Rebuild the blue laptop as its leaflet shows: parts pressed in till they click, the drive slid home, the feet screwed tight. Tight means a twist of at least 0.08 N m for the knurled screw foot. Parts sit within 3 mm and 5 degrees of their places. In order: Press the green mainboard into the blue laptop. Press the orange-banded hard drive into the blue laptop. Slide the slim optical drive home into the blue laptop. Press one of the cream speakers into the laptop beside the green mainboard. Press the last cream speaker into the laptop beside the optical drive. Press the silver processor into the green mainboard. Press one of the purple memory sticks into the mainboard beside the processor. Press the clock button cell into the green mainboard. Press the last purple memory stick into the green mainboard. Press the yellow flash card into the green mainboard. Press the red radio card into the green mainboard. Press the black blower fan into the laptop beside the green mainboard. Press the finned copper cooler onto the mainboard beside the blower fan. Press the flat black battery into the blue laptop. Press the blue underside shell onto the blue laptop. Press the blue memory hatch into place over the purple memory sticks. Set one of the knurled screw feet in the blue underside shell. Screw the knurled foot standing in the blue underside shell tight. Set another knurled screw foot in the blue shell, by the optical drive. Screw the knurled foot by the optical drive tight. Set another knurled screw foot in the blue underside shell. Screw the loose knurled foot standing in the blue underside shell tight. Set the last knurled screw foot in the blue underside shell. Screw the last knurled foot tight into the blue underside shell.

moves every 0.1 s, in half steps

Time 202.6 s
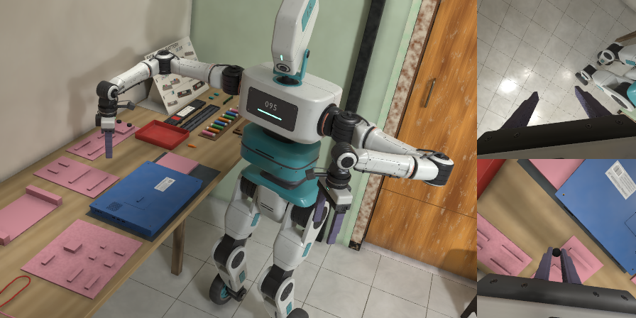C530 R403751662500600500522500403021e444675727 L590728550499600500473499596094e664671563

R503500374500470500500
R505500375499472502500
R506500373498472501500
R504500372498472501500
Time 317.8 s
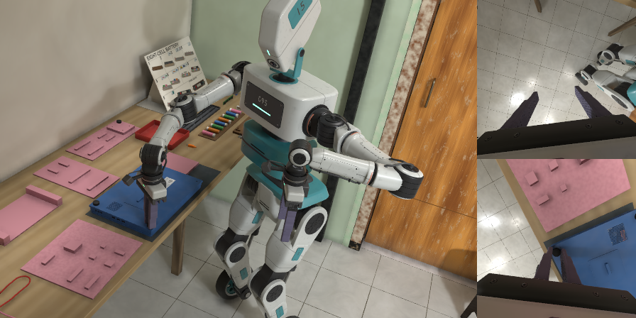C530 R455759578500600500446500584021e472687651 L559728549499600501499499600094e634671542

R499500502500508500500
R499500502500544500500
R499500502500584500500
R498500501500604500500
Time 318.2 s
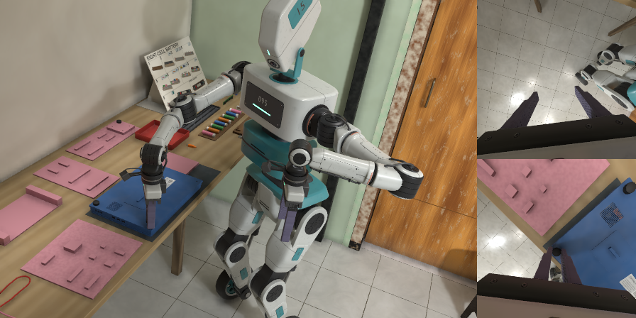C530 R455759578500600499485501599022e471688652 L559728549499600501499499600094e634671542

R498500501500608500500
R499500502502608501500
R500500500502606501500
R502500501500606500500e505512497
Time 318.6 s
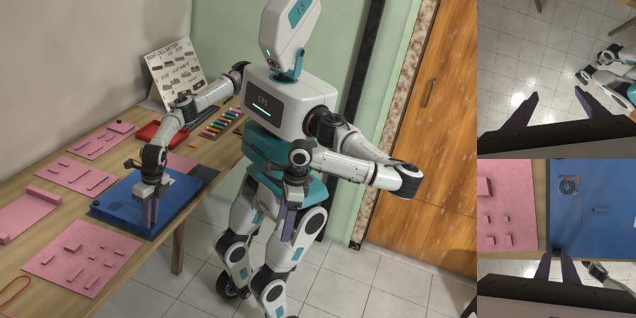C530 R455759578499600500561500579022e472688651 L559728549499600501499499600094e634671542

R502500501498608499500
R500500500500608500500
R500500500501600498500
R501500498500562500500
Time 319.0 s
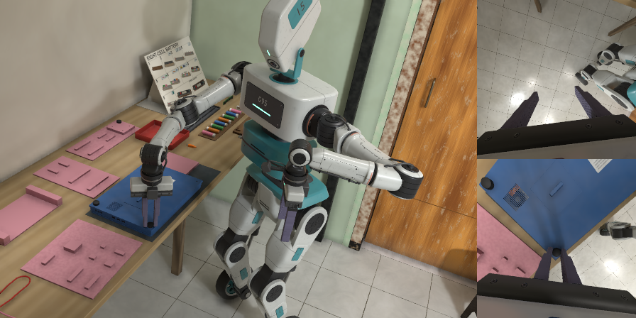C530 R455759578500600500598500518021e473690651 L559728549499600501499499600094e634671542

hold
R500500500500504500500
hold
R500500500500502500515
R500500500500502500508
